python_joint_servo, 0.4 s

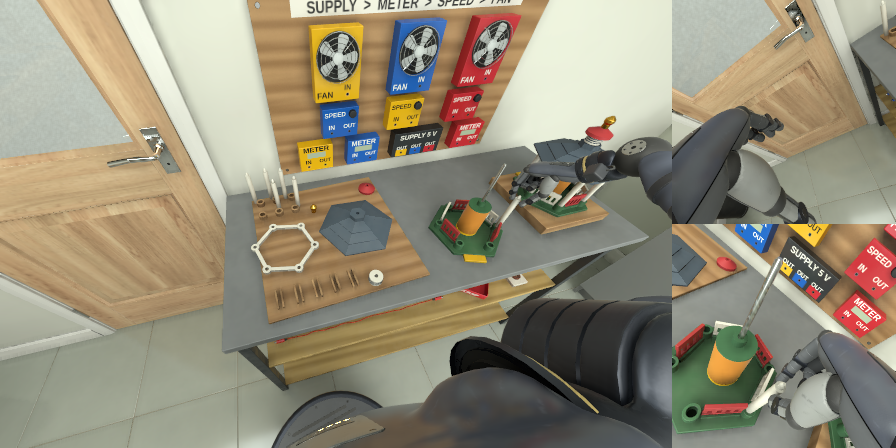R joints 118 108 -117 74 114 -60 -43, 362 -675 140, 5 14 -99, 100 7 6, 5, tips 15 33 124, 16 61 126, 6 44 66, -10 41 59, -21 40 53. L joints 92 87 -67 131 81 -83 44, 421 340 312, 0 0 -100, -100 0 0, 96, tips 15 12 123, 21 -106 124, 4 -106 125, -13 -107 122, -28 -104 102. Torso joints 711. Base. Camera 121 -32 599, 59 -27 -76, -41 -91 0
right.servo_j([2.063, 1.893, -2.045, 1.298, 1.990, -1.056, -0.749])
right.gripper.move(0.005)
right.move_thumb(0.015, 0.033, 0.124)
right.move_index(0.016, 0.061, 0.126)
right.move_middle(0.006, 0.044, 0.066)
right.move_ring(-0.010, 0.041, 0.059)
right.move_little(-0.021, 0.040, 0.053)
left.servo_j([1.611, 1.526, -1.162, 2.290, 1.422, -1.441, 0.769])
left.gripper.move(0.096)
left.move_thumb(0.015, 0.012, 0.123)
left.move_index(0.021, -0.106, 0.124)
left.move_middle(0.004, -0.106, 0.125)
left.move_ring(-0.013, -0.107, 0.122)
left.move_little(-0.028, -0.104, 0.102)
torso.move(0.711)
base.move(0.000, 0.000, 0.000)

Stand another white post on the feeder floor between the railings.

right.servo_j([2.039, 1.866, -1.948, 1.322, 1.951, -1.108, -0.669])
right.gripper.move(0.013)
right.move_thumb(0.015, 0.027, 0.124)
right.move_index(0.015, 0.067, 0.126)
right.move_middle(0.006, 0.042, 0.070)
right.move_ring(-0.010, 0.041, 0.061)
right.move_little(-0.021, 0.039, 0.056)
left.servo_j([1.610, 1.524, -1.163, 2.288, 1.421, -1.441, 0.769])
